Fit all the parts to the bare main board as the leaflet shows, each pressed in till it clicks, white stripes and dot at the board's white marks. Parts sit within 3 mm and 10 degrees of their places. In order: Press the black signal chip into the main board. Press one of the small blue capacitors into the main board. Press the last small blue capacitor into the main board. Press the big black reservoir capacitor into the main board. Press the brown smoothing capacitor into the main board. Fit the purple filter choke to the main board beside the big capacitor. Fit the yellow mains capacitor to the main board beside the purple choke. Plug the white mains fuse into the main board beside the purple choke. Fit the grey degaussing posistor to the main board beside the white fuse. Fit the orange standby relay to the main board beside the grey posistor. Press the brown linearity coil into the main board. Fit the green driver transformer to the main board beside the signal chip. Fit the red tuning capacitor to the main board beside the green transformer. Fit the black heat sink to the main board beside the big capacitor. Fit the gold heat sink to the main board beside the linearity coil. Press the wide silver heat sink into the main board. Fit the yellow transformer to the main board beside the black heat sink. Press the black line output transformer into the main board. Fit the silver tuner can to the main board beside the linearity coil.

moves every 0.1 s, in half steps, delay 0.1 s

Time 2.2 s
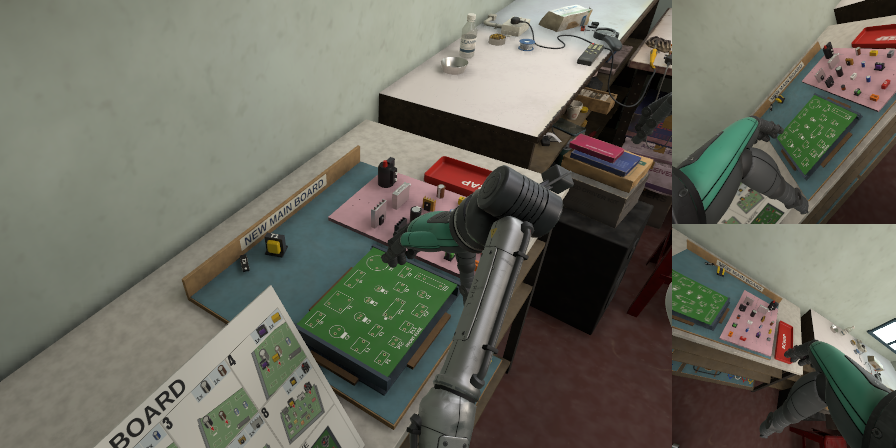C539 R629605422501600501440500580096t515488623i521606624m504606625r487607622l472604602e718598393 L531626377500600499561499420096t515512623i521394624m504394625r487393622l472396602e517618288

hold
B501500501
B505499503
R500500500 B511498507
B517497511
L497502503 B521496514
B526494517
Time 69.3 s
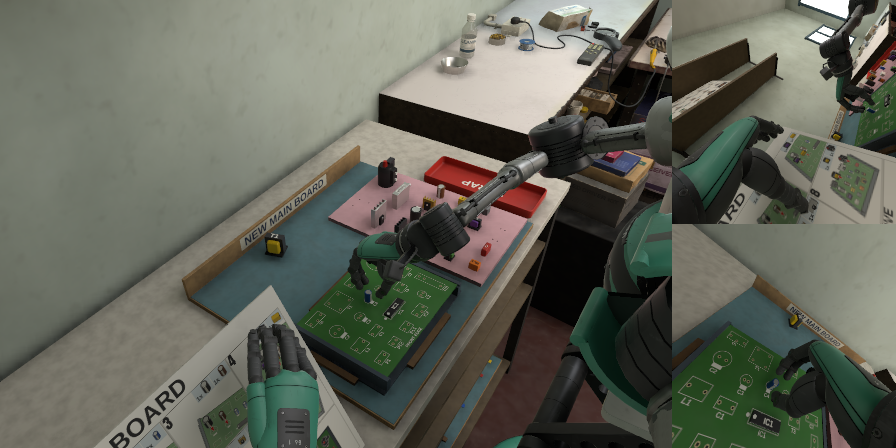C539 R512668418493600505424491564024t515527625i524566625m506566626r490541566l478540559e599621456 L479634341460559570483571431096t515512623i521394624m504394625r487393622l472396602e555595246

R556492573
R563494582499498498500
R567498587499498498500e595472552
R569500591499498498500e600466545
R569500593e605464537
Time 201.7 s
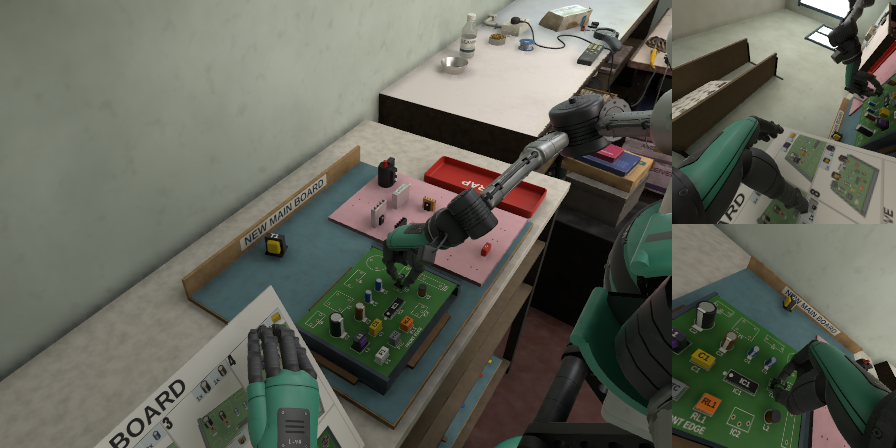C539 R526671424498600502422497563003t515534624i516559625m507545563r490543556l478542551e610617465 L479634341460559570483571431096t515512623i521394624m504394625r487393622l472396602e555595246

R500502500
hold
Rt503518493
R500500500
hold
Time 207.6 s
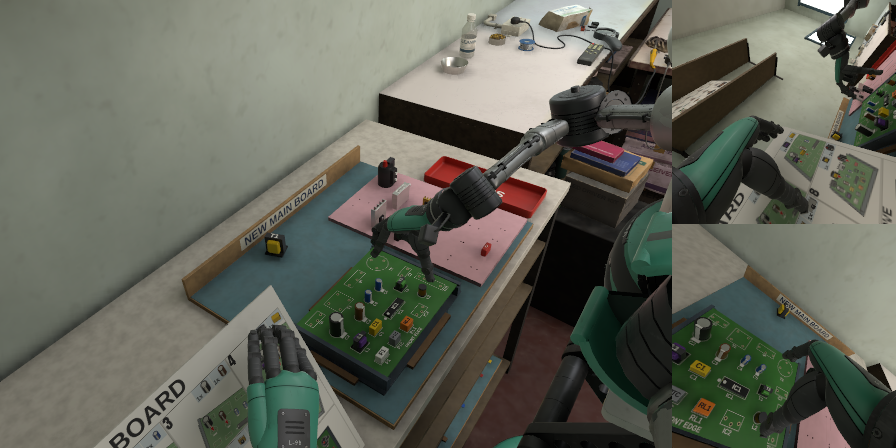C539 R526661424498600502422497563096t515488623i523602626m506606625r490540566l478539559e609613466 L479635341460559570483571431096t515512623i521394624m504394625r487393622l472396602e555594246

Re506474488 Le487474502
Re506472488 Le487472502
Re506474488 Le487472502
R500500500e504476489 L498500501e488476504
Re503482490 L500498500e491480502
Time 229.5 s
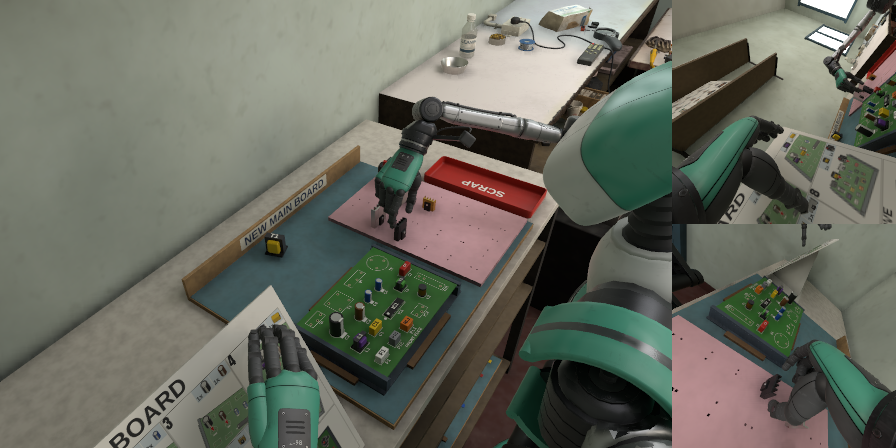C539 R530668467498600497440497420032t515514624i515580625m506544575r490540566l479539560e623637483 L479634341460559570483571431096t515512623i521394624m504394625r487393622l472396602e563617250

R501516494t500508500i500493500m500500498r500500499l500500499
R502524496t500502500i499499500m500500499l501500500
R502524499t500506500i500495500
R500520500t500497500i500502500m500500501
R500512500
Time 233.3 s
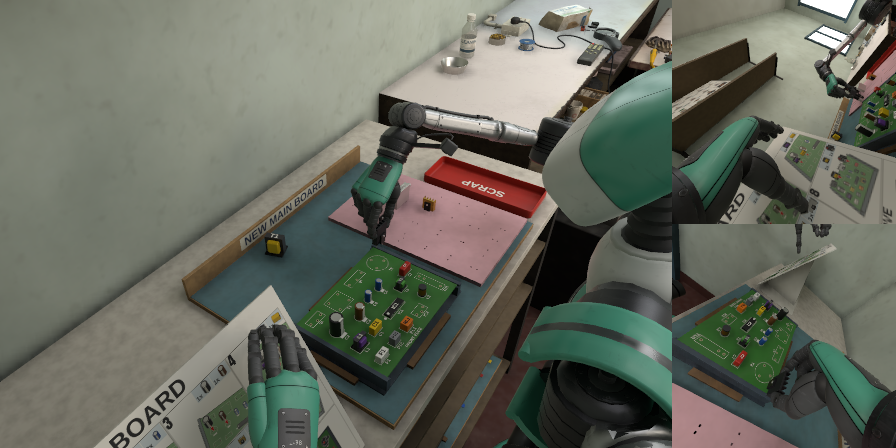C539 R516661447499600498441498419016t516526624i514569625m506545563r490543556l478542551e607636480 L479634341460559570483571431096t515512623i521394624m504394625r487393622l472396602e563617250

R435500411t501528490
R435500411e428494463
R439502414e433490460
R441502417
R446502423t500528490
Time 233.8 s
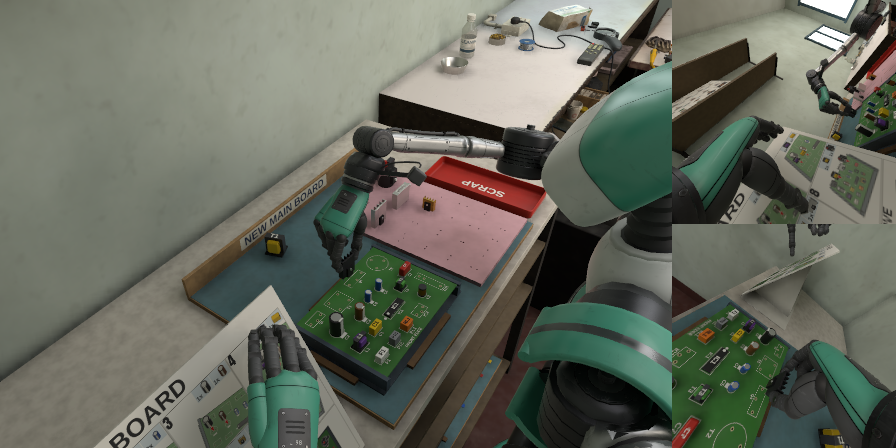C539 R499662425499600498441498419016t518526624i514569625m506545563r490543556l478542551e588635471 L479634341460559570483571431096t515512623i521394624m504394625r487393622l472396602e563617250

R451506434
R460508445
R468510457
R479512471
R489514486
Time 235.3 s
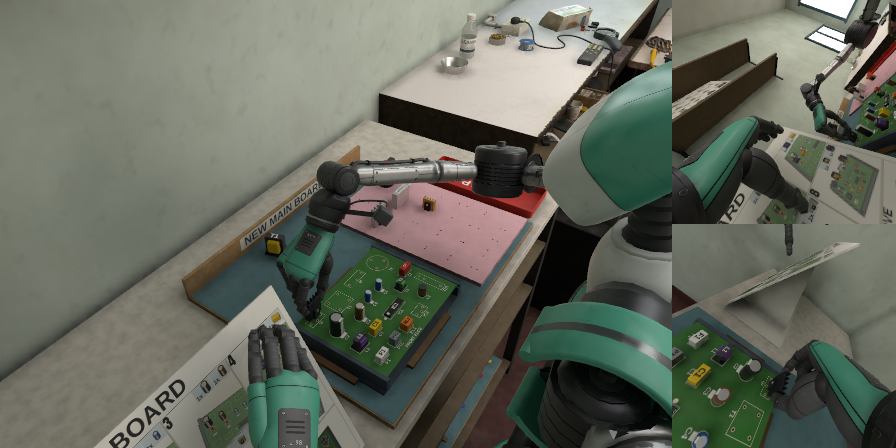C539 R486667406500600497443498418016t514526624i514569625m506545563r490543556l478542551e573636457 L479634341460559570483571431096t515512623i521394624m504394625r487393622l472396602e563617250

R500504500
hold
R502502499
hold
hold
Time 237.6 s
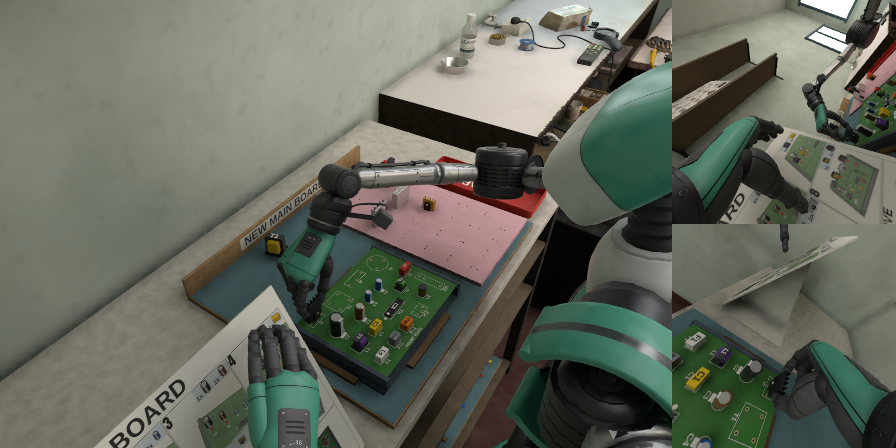C539 R486668406500600496439497420016t514526624i514569625m506545563r490543556l478542551e574637457 L479634341460559570483571431096t515512623i521394624m504394625r487393622l472396602e563617250

R500510500t505539483i507462482e502498503
R501514502t506539483
R501516502i507462482
R502520499
R502524499
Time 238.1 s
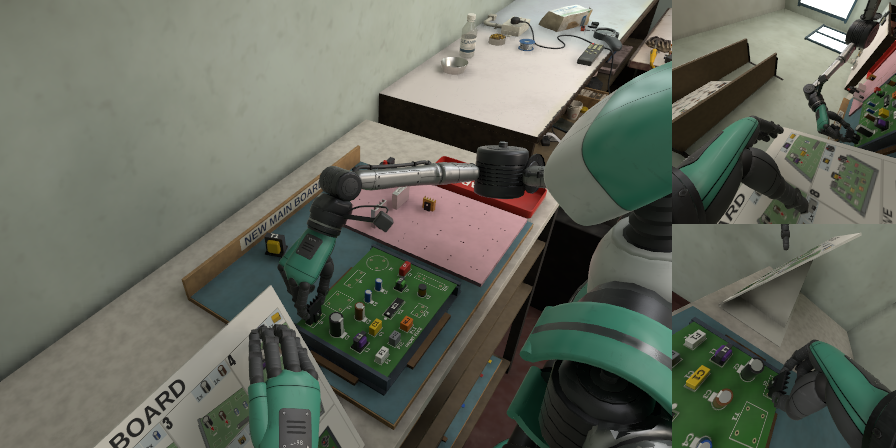C539 R486669406499600496439496421015t514527624i516569625m506545563r490543556l478542551e574637458 L479634341460559570483571431096t515512623i521394624m504394625r487393622l472396602e563617250

R500526500
hold
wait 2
R500512500
R500504500
R500500500
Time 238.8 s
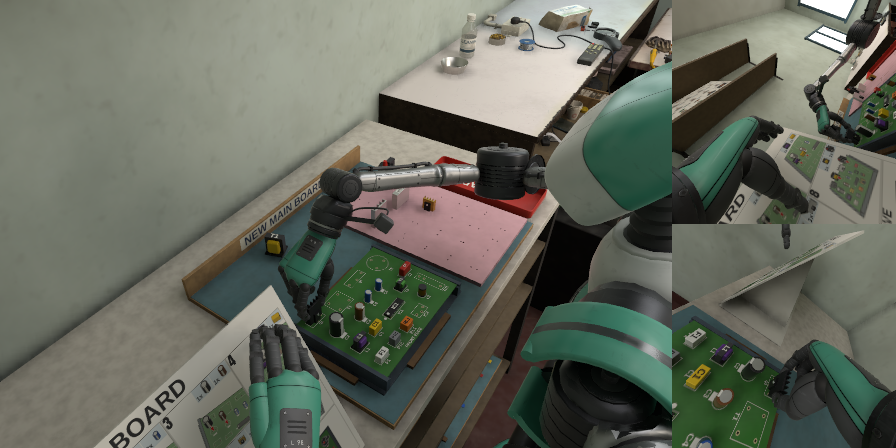C539 R486670406499600496439496420015t514527624i515568625m506545563r490543556l478542551e574637458 L480634341460559570483571431096t515512623i521394624m504394625r487393622l472396602e563617250

R502496499t506540482
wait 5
Rt503522494i503479494
R500500500t500501500i500499500
R500502500t500499500i500501500
Rt500499500i500501500
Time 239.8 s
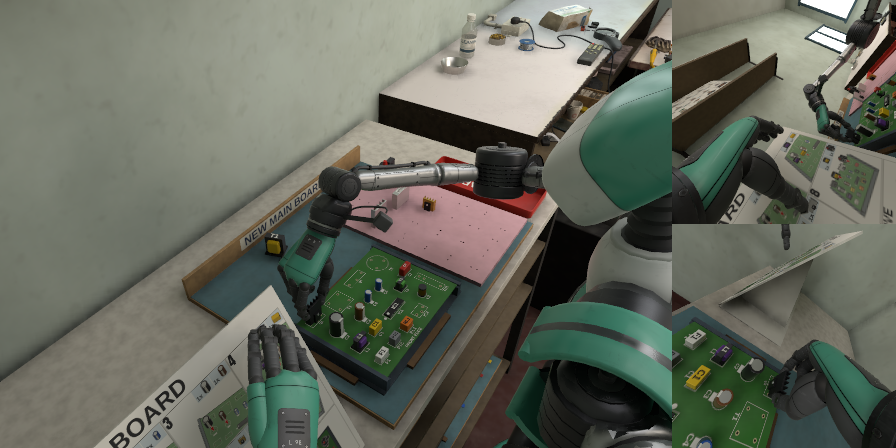C539 R486669406500600496439497420016t514525624i516569625m506545563r490543556l478542551e574637458 L479634341460559570483571431096t515512623i521394624m504394625r487393622l472396602e563617250

Rt500499500i500502500
R500500500t500498500i500502500
R500498500t501490499i500509500m500499504r500498503l501498502
R502494499m500499507r500499503l500499503
R502488499t502494500i500505500m500498508r500498506l501498506
R501480502i499500500m500500506r500499503l500499504
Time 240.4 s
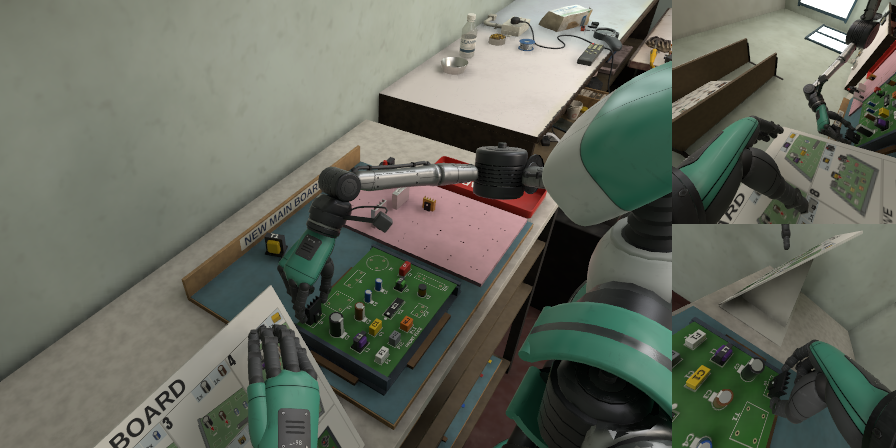C539 R486669406500600496439497420029t514517624i515578625m506544567r490542558l478541553e574637458 L479634341460559570483571431096t515512623i521394624m504394625r487393622l472396602e563617250

R501468502t501501501m500500504r500500502
R504458505500504500500i500499500m500501503r500498503l500500502
R517460523500514500500t500501500
R533472545500524500500r500499503
R546482566500532500500r500500502l501500501e564494563
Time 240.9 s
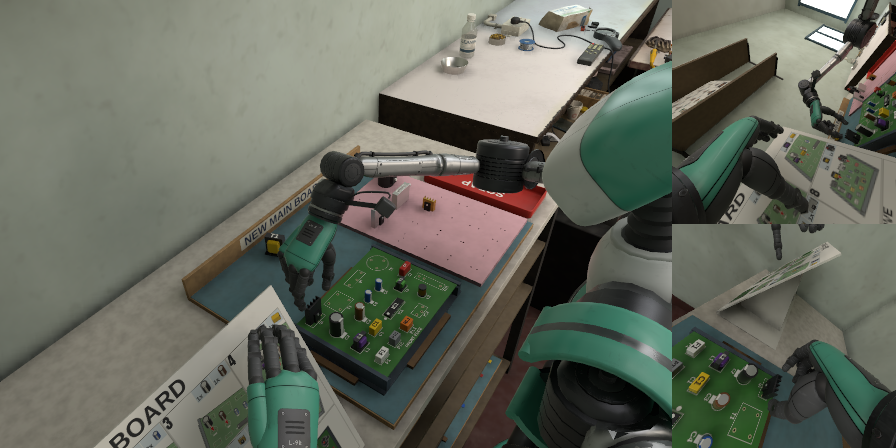C539 R487661407500600496436497423030t515516625i515578625m506544574r490540564l478540558e575634460 L479634341460559570483571431096t515512623i521394624m504394625r487393622l472396602e563617250

R555490574500536500500
R557494577500538500500r500501501
R557498577502538499500l500499501
R557498577502538499500
R557500577500538497500
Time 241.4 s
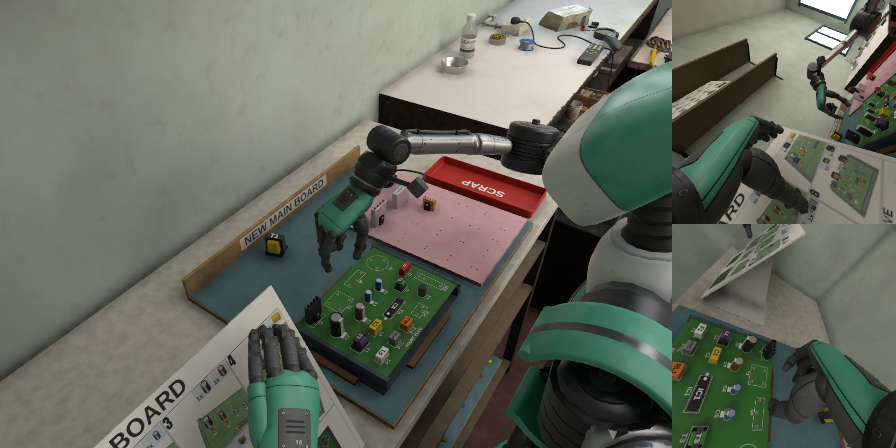C539 R501658426498600497415496447030t515516624i515578625m506544574r490540566l479539559e594634475 L479634341460559570483571431096t515512623i521394624m504394625r487393622l472396602e563617250

R557500577499538498500e581490532
R557500577500536500500e583488528
R556500576502536499500e581488522
R556500576502538499500
R555498578502538499500
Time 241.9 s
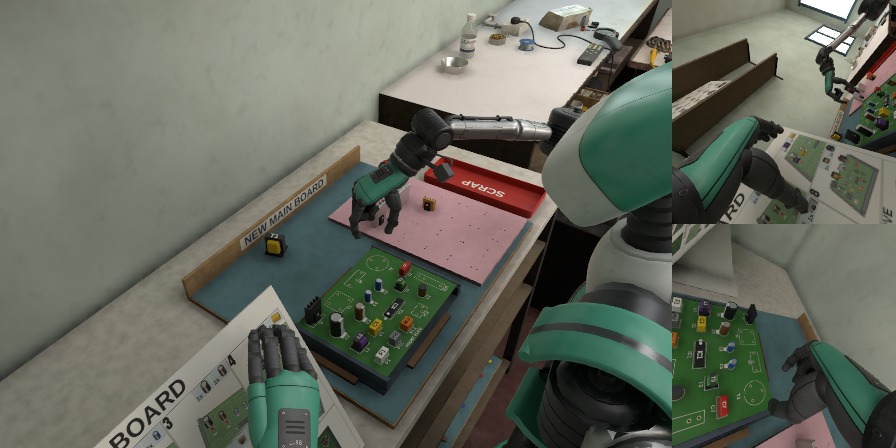C539 R515659446497600498402496478030t515516624i515578625m506544574r490540566l478539560e616632483 L479634341460559570483571431096t515512623i521394624m504394625r487393622l472396602e563618250

R557500577502538499500
R557500577502538499500
R554500577502538499500
R554500577500538497500
R556502576502538499500
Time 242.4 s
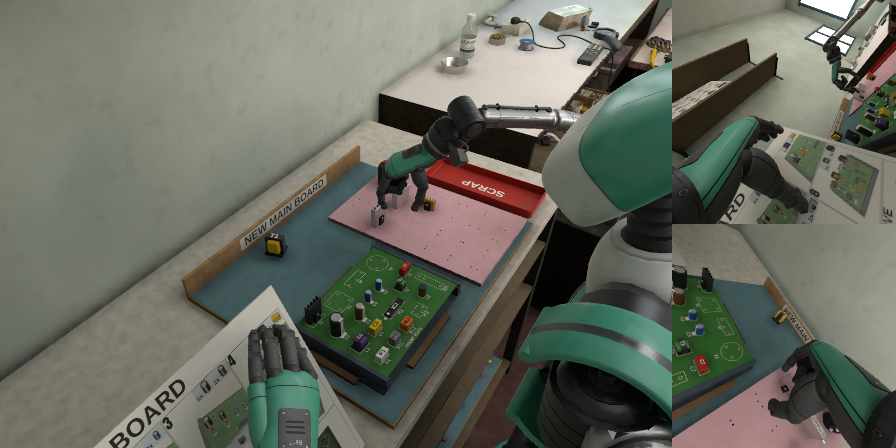C539 R529658464496600500401496510030t515516624i515578625m506544574r490540566l478539560e636629484 L479634341460559570483571431096t515512623i521394624m504394625r487393622l472396602e563618250

R557508577502538499500
R555514574502536499500
R549520566500534500500
R542528556500532500500
R530536540502526499500
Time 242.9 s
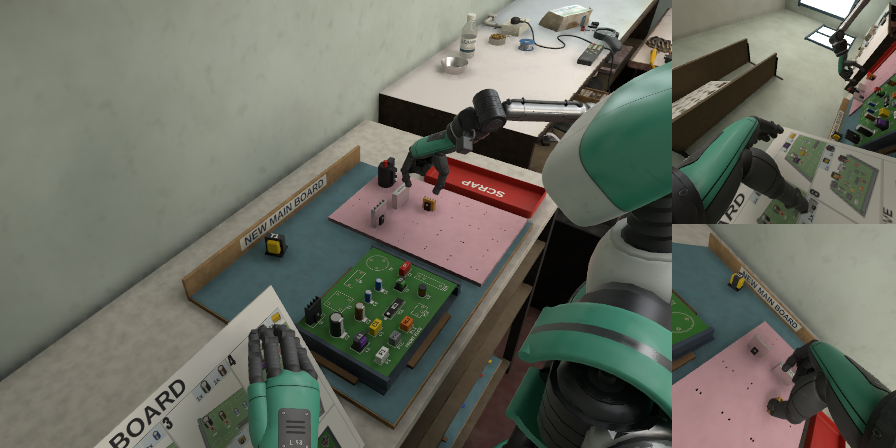C539 R543661483497600501409496542030t515516624i515578625m506544574r490540566l478539560e652626481 L479634341460559570483571431096t515512623i521394624m504394625r487393622l472396602e563618250

R519540526502520499500
R508534511502514499500
R502524503500508500500
R500512500
hold
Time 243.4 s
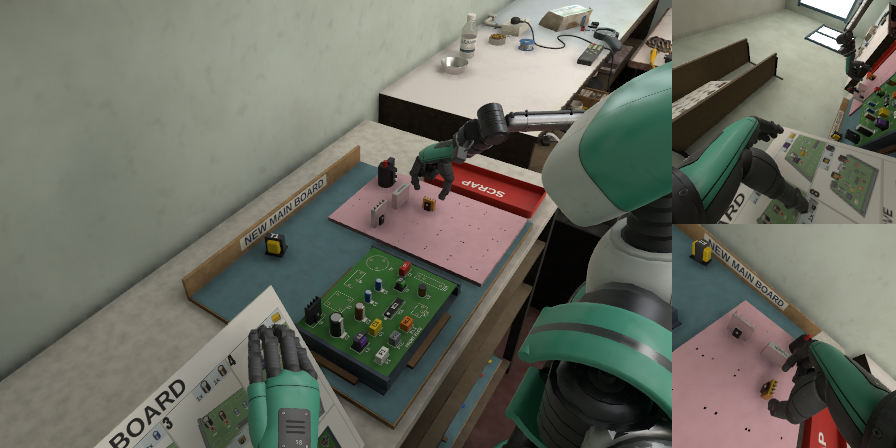C539 R549670491497600502419496559030t515516624i515578625m506544574r490540566l478539560e655626480 L479634341460559570483571431096t515512623i521394624m504394625r487393622l472396602e563618250

hold
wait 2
R502512496500502500500t500501500
R504526495t500510499i500490499m500500499r500500499l501501499
R503528498t500502500i500498500m500499500r500500501l501500500
R503522500t500508499i500492499r500499500
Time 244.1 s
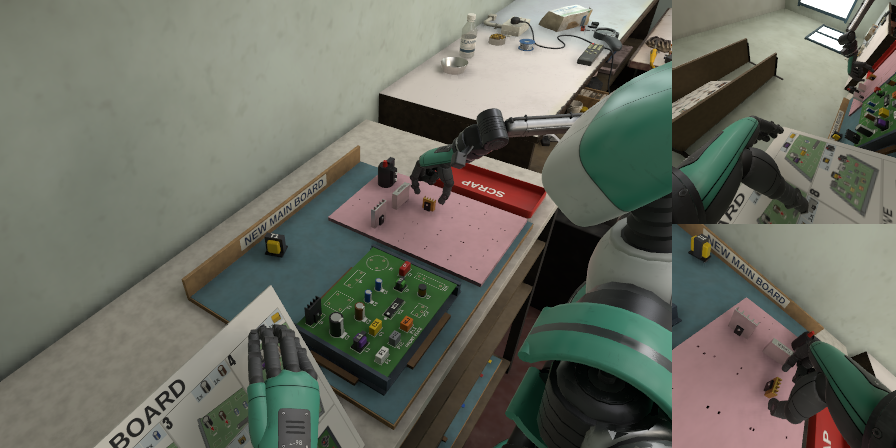C539 R549673491497600502420496560027t515518624i515576625m506544574r490540566l479539559e656626480 L479634341460559570483571431096t515512623i521394624m504394625r487393622l472396602e563618250

R500512500t500498501i500502501m500500501r500500501
Rt500498500
hold
Ri500501500
Rt500503500i500496499
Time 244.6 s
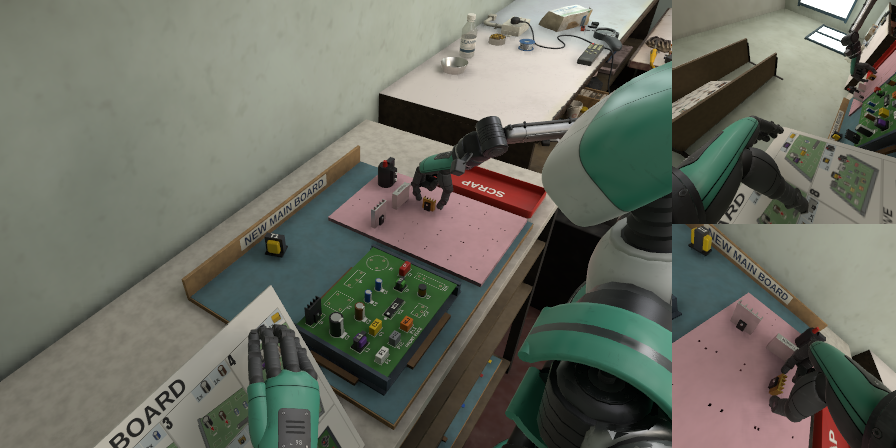C539 R549676491497600502420496560024t515520624i515574626m506543574r490540566l479539560e656627480 L479634341460559570483571431096t515512623i521394624m504394625r487393622l472396602e563618250

Rt500505500i500494499
Ri500495500
Rt500504500i500496500
Rt500503500i500497500
Rt500503500
Ri500497499m500500499r500500499
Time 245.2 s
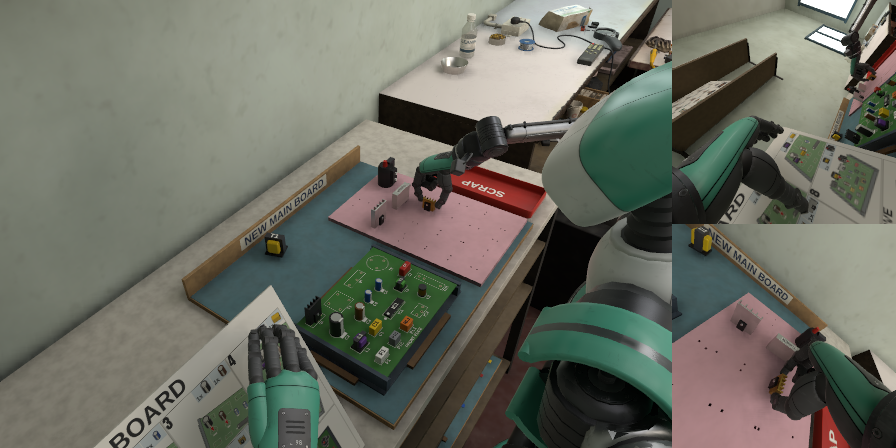C539 R549676491497600502420496560016t515525624i515568625m506543575r490540566l479539560e656627480 L479634341460559570483571431096t515512623i521394624m504394625r487393622l472396602e563618250

Rt501513497i502487497m500500497r500500498l500501498
Rt502523493i503477492r500500497l500500497
Rt503526491i504475491m500500497r500500497
Rt502525491m500500497r500500497l501500497
Rt502522493i503478493m500500497r500500497
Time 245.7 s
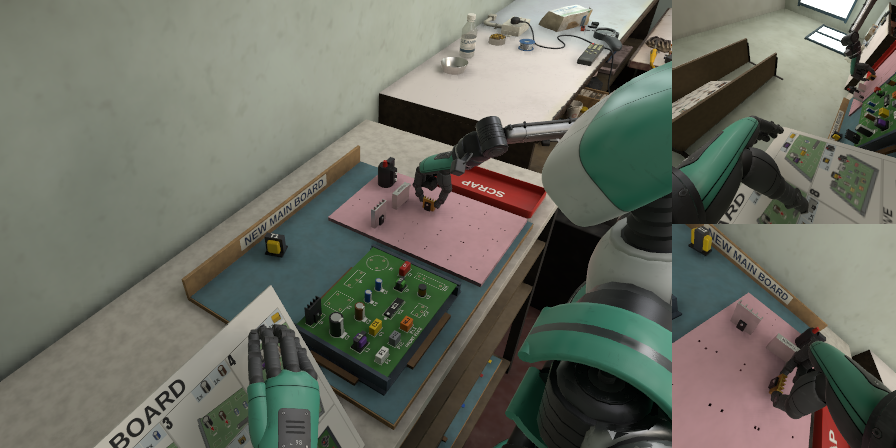C539 R549676491497600502420496560012t515528624i516565625m507544572r490540563l479539557e656627480 L479634341460559570483571431096t515512623i521394624m504394625r487393622l472396602e563618250

Rt502520494i501480493m500500497r500500497l501501498
Rt502518495i501481494m500500497r500500497l500500498
Rt502514496i502486496m500500497l500500498
Rm500500497r500501497l500500498
R500490500t503523493i504478492m500500497l500501498
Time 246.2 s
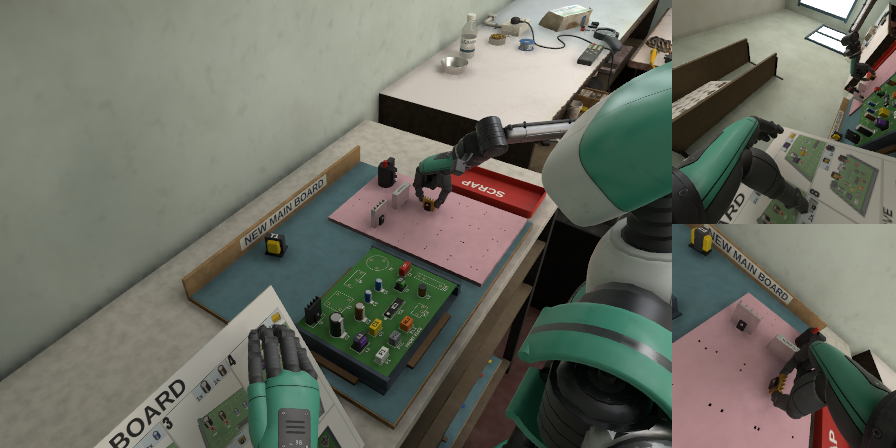C539 R549676491497600502420496560012t515528624i515565625m507544567r490540559l479539554e656627480 L479634341460559570483571431096t515512623i521394624m504394625r487393622l472396602e563618250

R500480500t503526491i504474490m500501498e498488501
R500466497500492500500t503527490i504472489m500501498r499501499l500501499
R500456493500484500500l500501499
R496450478499474498500t503527490r499501499
R492446462500468500500
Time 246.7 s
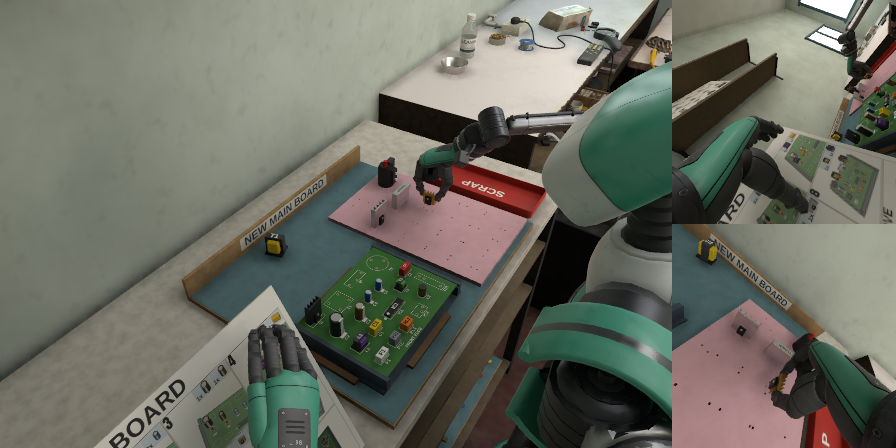C539 R549670490497600502417496555012t516528624i516565625m507545563r490541557l478541552e656625480 L479634341460559570483571431096t515512623i521394624m504394625r487393622l472396602e563618250

R488452444500464500500
R487464432500462500500r500501499l500501500
R484478425498460501500
R483486423498462501500
R485492422497462500500
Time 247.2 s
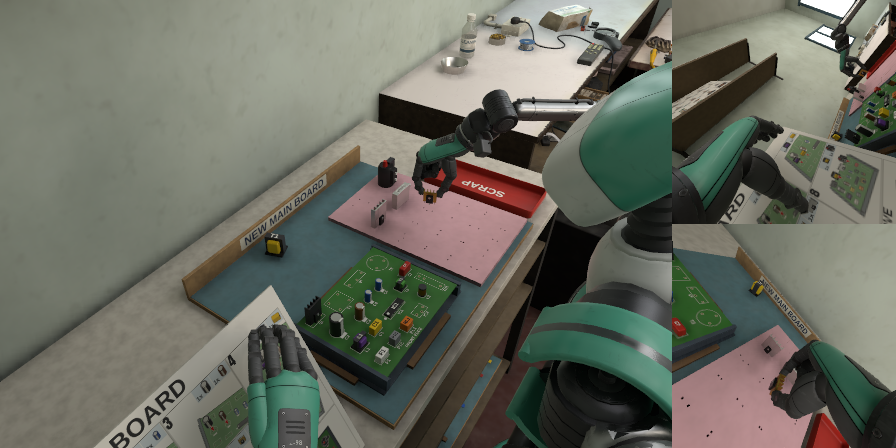C539 R546659475497600501404497526012t515528624i516565625m507545563r490542556l478542551e654624481 L479634341460559570483571431096t515512623i521394624m504394625r487393622l472396602e563618250

R485496422497462500500
R483498420498462501500
R483498420498462501500
R483500420499462498500
R483500420499462498500e453510510
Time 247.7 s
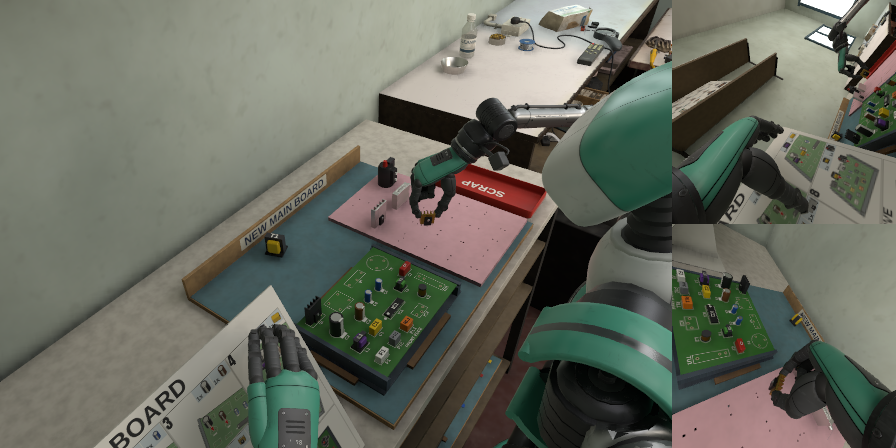C539 R542658455497600499400497492012t515528624i516565625m507545563r490543556l478542551e646627483 L479634341460559570483571431096t515512623i521394624m504394625r487393622l472396602e563617250

R485500419498462501500
R485498422498462501500
R485500422497462500500
R485502422497462500500
R483504420498462501500
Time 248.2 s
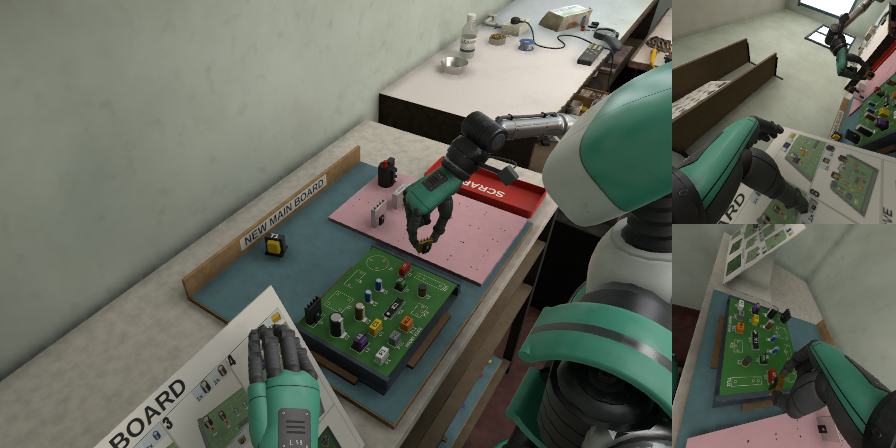C539 R537658434498600497409497459012t515528624i516565625m507545563r490543556l478542551e632630485 L479634341460559570483571431096t515512623i521394624m504394625r487393622l472396602e563617250

R483506420500462500500
R484510425500462500500
R486514431500466500500
R490524446497472500500e456514488
R494530465497478500500
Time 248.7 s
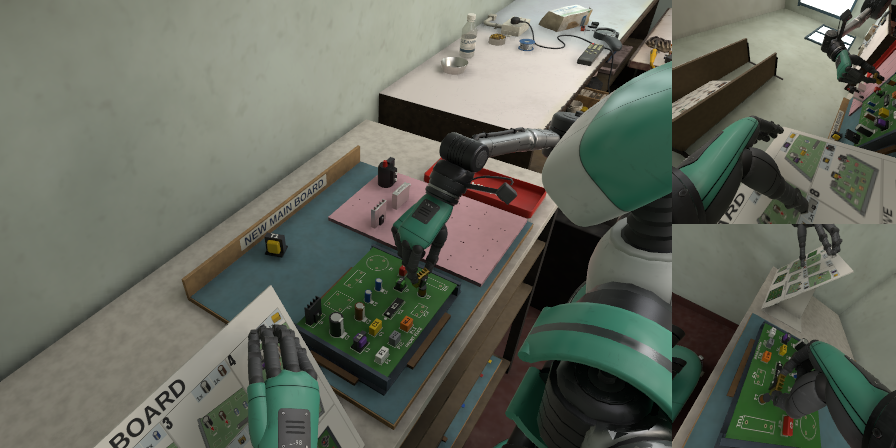C539 R533661414500600497427498431012t515528624i516565625m507545563r490543556l478542551e614635482 L479634341460559570483571431096t515512623i521394624m504394625r487393622l472396602e563617250

R497528482498486501500
R501522494
R500512500
hold
R500500500
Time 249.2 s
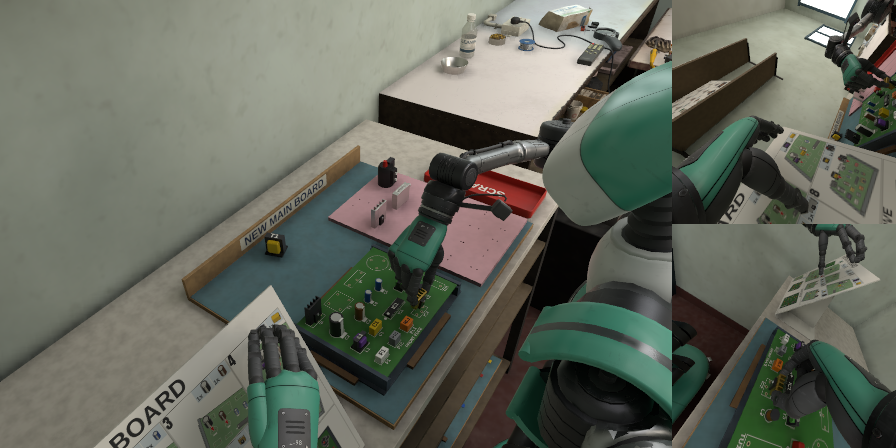C539 R532667410500600496435497424012t515528624i516565625m507545563r490543556l478542551e611638481 L479634341460559570483571431096t515512623i521394624m504394625r487393622l472396602e563617250

hold
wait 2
R498500501495498494500
R498502501491496487500
R496502501487494482500
R496502501488494484500
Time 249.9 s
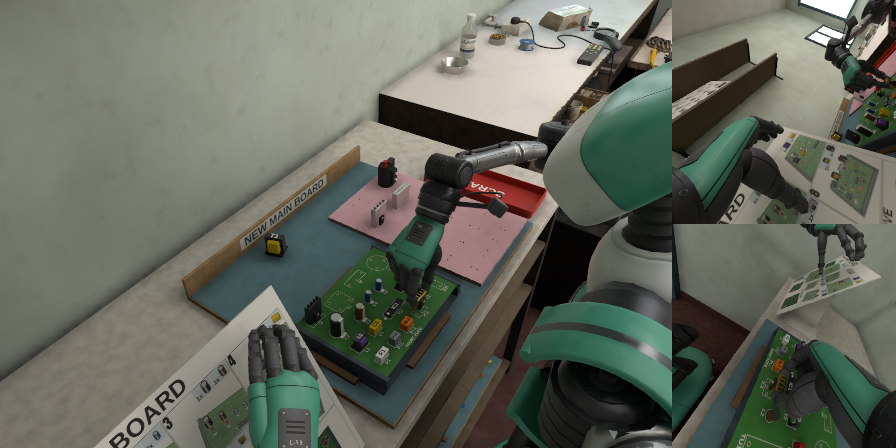C539 R532667410504600493436497423012t515528624i516565625m507545563r490543556l478542551e610638480 L479634341460559570483571431096t515512623i521394624m504394625r487393622l472396602e563617250

R498502501493496490500
hold
hold
R500498500500500500500
hold
hold
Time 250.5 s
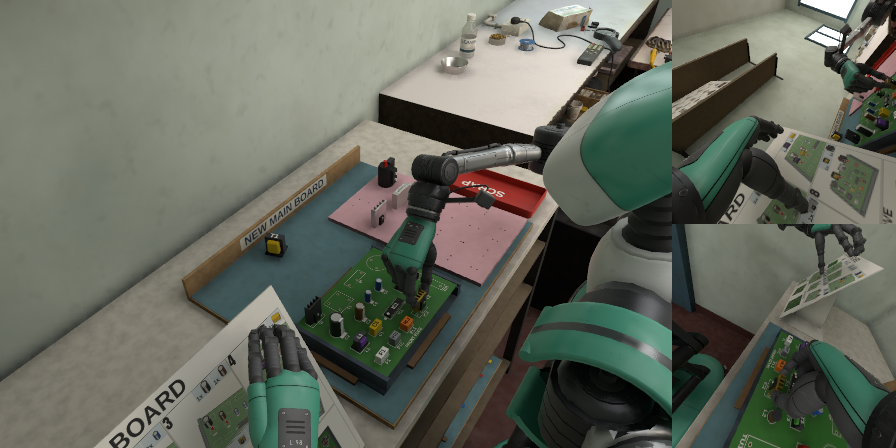C539 R532668410512598487438497421012t515528624i516565625m507545563r490543556l478542551e608639479 L479634341460559570483571431096t515512623i521394624m504394625r487393622l472396602e563617250

R500502500500498500500
R500502500499498498500
R500504500
R500504500
R500504500
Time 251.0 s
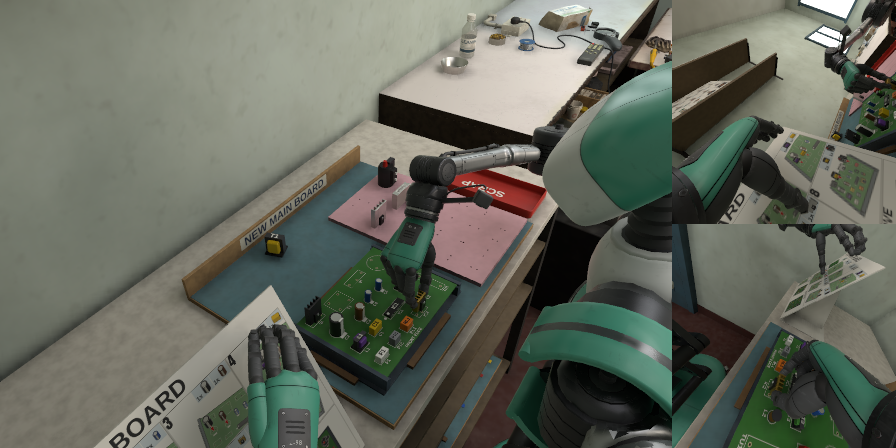C539 R532669410513598487439497421012t515528624i516565625m507545563r490543556l478542551e608640479 L479634341460559570483571431096t515512623i521394624m504394625r487393622l472396602e563617250

R500504500
hold
hold
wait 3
R500504500t505536484i506464482
R500510500t506539482i507462480
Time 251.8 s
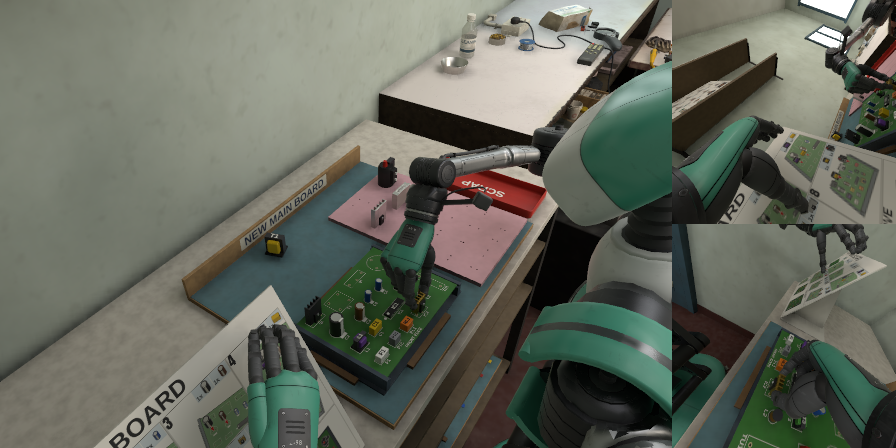C539 R532669410513598487439497421012t515528624i516565625m507545563r490543556l478542551e608640479 L479634341460559570483571431096t515512623i521394624m504394625r487393622l472396602e563617250

R500514500t506540481i507461479
R501516502
R501520502
R502524499
R502522499
